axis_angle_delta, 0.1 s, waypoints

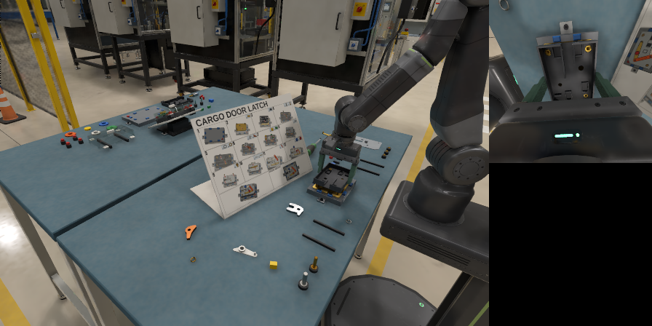R 351 94 58, 0 0 -100, 100 1 0, 91. Base. Camera 141 887 553, 51 -69 -52, -80 -60 2

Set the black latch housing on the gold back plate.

position: 0.0 0.0 -0.2; rotation: -0.41 -0.45 -0.80 0.1; gripper: 8.1
base: 0.0 0.0 0.0
